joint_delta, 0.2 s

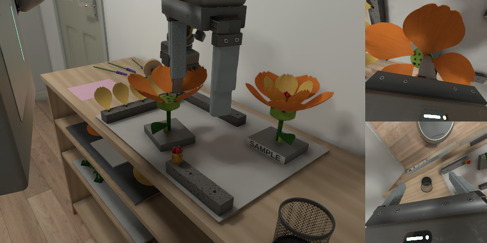R joints 142 37 -102 138 -71 42 -166, 342 -219 1243, 0 0 -100, 0 100 0, 110. L joints 116 22 -122 113 -69 16 11, 480 210 1058, -3 12 -99, 26 -96 -13, 0. Torso joints 808. Base. Camera 201 -524 1371, 33 82 -47, 93 -37 1

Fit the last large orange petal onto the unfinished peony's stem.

R500500499499499500499500 L499549506527532477421500 B500500500
